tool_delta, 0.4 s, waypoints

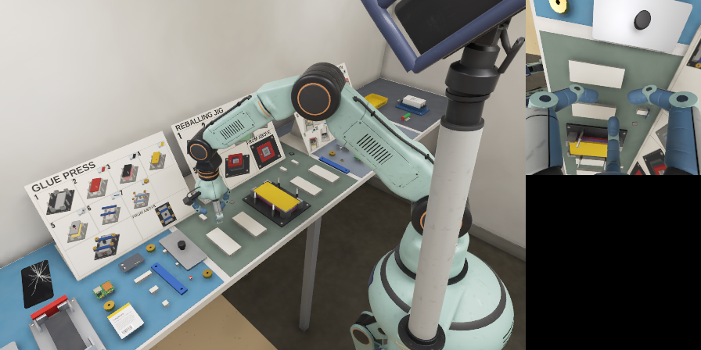R -160 743 805, 1 100 0, -39 0 92, 45, tips 0 -31 134, 26 15 133, -26 15 133. Base. Camera 839, -1 59 80, 100 1 0

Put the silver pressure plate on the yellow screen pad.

R599488516500500516495t500503499i498499500m502499500 B500500500
